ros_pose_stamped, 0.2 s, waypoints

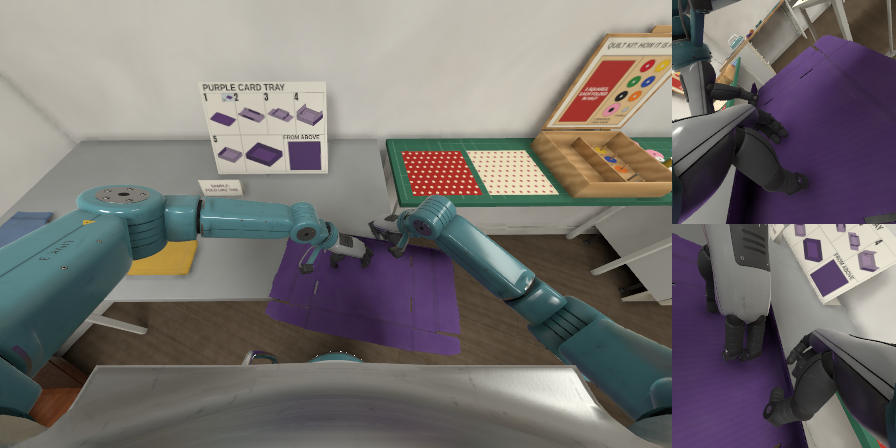R 443 -137 38, -12 -8 -99, 84 52 -15, 26, tips 16 18 106, 16 75 107, 6 43 75. L 393 -38 17, 0 -1 -100, -9 100 -1, 63, tips 15 -8 124, 22 -86 125, 4 -86 125. Base. Head 0 55. Camera 124 0 600, 57 0 -82, 0 -100 0
right_pose: {position: {x: 0.4429, y: -0.1373, z: 0.0378}, orientation: {x: -0.484, y: -0.872, z: 0.065, w: 0.035}}
right_gripper: {position: 0.0265}
right_thumb: {thumb_x: 0.0161, thumb_y: 0.0178, thumb_z: 0.1063}
right_index: {index_x: 0.0163, index_y: 0.0754, index_z: 0.1067}
right_middle: {middle_x: 0.0061, middle_y: 0.0431, middle_z: 0.0746}
left_pose: {position: {x: 0.3929, y: -0.0382, z: 0.0173}, orientation: {x: -0.043, y: 0.999, z: -0.005, w: 0.000}}
left_gripper: {position: 0.0635}
left_thumb: {thumb_x: 0.0155, thumb_y: -0.0076, thumb_z: 0.1243}
left_index: {index_x: 0.0215, index_y: -0.0859, index_z: 0.1249}
left_middle: {middle_x: 0.0037, middle_y: -0.0861, middle_z: 0.1254}
base: {forward: 0.0000, left: 0.0000, turn_left: 0.000}
head: {pan: 0.000, tilt: 0.961}

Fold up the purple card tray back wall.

right_pose: {position: {x: 0.4403, y: -0.1372, z: 0.0355}, orientation: {x: -0.481, y: -0.873, z: 0.068, w: 0.037}}
right_gripper: {position: 0.0241}
right_thumb: {thumb_x: 0.0160, thumb_y: 0.0176, thumb_z: 0.1062}
right_index: {index_x: 0.0168, index_y: 0.0706, index_z: 0.1054}
right_middle: {middle_x: 0.0061, middle_y: 0.0437, middle_z: 0.0746}
left_pose: {position: {x: 0.3935, y: -0.0359, z: 0.0098}, orientation: {x: -0.042, y: 0.999, z: -0.005, w: 0.001}}
left_gripper: {position: 0.0490}
left_thumb: {thumb_x: 0.0125, thumb_y: -0.0124, thumb_z: 0.1243}
left_index: {index_x: 0.0215, index_y: -0.0860, index_z: 0.1248}
left_middle: {middle_x: 0.0026, middle_y: -0.0855, middle_z: 0.1255}
